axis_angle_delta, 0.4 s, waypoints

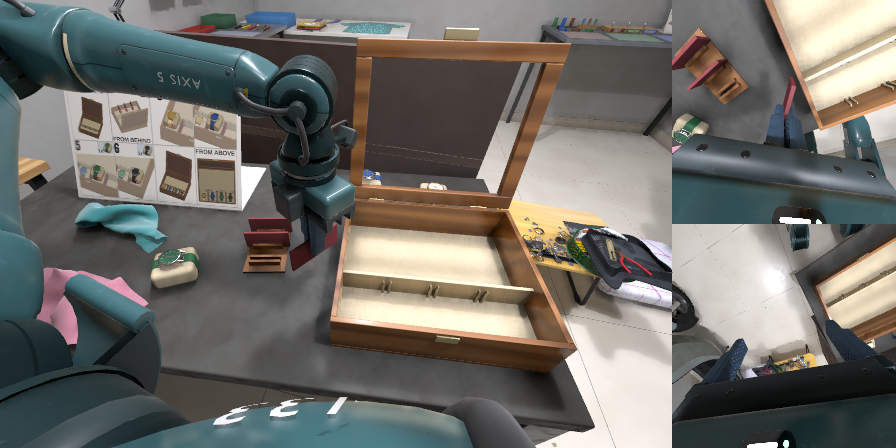R 386 -287 364, 0 0 -100, 0 100 0, 110. L 352 186 132, 0 0 -100, -37 -93 0, 4. Base. Head 25 43. Camera 104 35 438, 66 31 -68, 42 -91 0

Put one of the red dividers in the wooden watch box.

right position: 0.0 0.0 0.0
left position: -0.6 -8.9 -0.5; rotation: 0.00 -0.01 1.00 26.8; gripper: 0.0
base: 0.0 0.0 0.0
